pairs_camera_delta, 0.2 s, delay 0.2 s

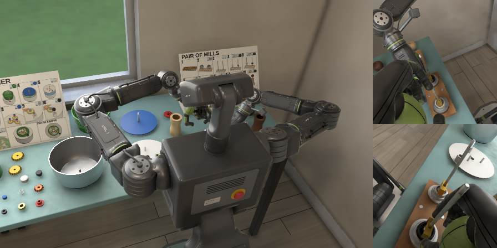R 200 80 1436, 4 88 47, -94 19 -29, 22, tips 15 21 124, 15 73 125, 7 44 74, -10 41 65, -22 39 58. L 48 6 1278, 6 93 36, -94 17 -28, 24, tips 17 -19 107, 17 -74 108, 7 -44 74, -10 -41 66, -21 -39 60. Base. Camera 1079, 6 -74 -67

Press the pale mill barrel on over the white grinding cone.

R: position x=-39 y=-42 z=+3 rotation rx=+0.0 ry=+0.0 rz=-0.1 grip=+5 thumb thumb_x=+0 thumb_y=-6 thumb_z=+0 index index_x=+0 index_y=+6 index_z=+0 middle middle_x=+0 middle_y=+0 middle_z=+0 ring ring_x=+0 ring_y=+0 ring_z=+1 little little_x=+0 little_y=+0 little_z=+2 | L: position x=-86 y=+17 z=-26 rotation rx=+0.0 ry=+0.1 rz=+0.0 grip=+1 thumb thumb_x=+0 thumb_y=+0 thumb_z=+0 index index_x=+0 index_y=+0 index_z=+0 middle middle_x=+0 middle_y=+0 middle_z=+0 ring ring_x=+0 ring_y=+0 ring_z=-1 little little_x=+0 little_y=+0 little_z=+0 | base forward=+0 left=+0 turn_left=+0.0
